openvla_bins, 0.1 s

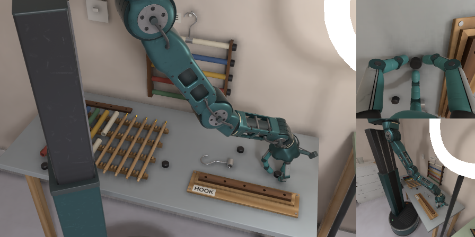R 344 185 1378, -2 76 65, -78 39 -48, 34, tips 0 -26 152, 22 13 151, -22 13 152. Base. Camera 1759, 2 -76 -64

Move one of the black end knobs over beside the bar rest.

128 128 128 128 128 128 64 128 128 128 128 128 128 128 128 128 128 128 128
